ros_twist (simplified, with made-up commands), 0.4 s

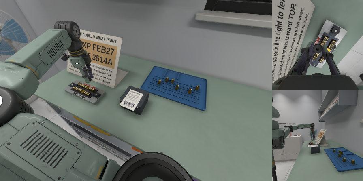R 583 453 920, 0 -1 -100, -94 -34 0, 27. Base. Head 21 46. Camera 231 28 1318, 64 24 -73, 35 -94 0

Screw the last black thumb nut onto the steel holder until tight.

twist: {linear: {x: -0.049, y: 0.233, z: -0.068}, angular: {x: -0.01, y: 0.01, z: 0.04}}
gripper: {position: 0.019}
cmd_vel: {linear: {x: 0.000, y: 0.000}, angular: {z: 0.000}}
head: {pan: 0.00, tilt: 0.00}
